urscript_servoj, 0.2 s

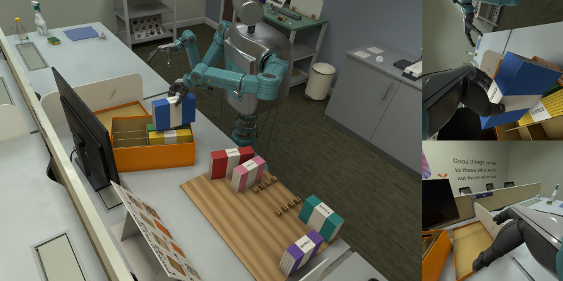R joints 27 7 -1 143 1 -102 61, 496 -222 1062, 56 45 -70, 71 -69 12, 96, tips 15 -12 123, 21 106 124, 4 106 125. L joints 115 49 -104 102 110 -42 -52, 551 143 1059, 45 -1 -89, 1 100 -1, 44, tips 15 -17 124, 21 -76 125, 4 -77 125. Torso joints 293. Base. Camera 995 1278 1862, -38 -66 -65, -89 45 7
servoj([0.4759, 0.1145, -0.0220, 2.5037, 0.0176, -1.7753, 1.0637]) # right
rq_move(0) # right
set_thumb([0.015, -0.012, 0.123]) # right
set_index([0.021, 0.106, 0.124]) # right
set_middle([0.004, 0.106, 0.125]) # right
servoj([2.0062, 0.8530, -1.8163, 1.7802, 1.9113, -0.7396, -0.9155]) # left
rq_move(138) # left
set_thumb([0.015, -0.017, 0.124]) # left
set_index([0.021, -0.076, 0.125]) # left
set_middle([0.004, -0.077, 0.125]) # left
set_torso([0.293])
set_base([0.000, 0.000, 0.0000])

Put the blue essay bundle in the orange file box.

servoj([0.4617, 0.1147, -0.0197, 2.5044, 0.0194, -1.7634, 1.0636]) # right
servoj([1.9417, 0.7211, -1.7479, 1.6717, 2.0218, -0.7879, -1.0952]) # left
rq_move(178) # left
set_thumb([0.015, -0.048, 0.116]) # left
set_index([0.020, -0.055, 0.120]) # left
set_middle([0.005, -0.066, 0.122]) # left
set_torso([0.296])
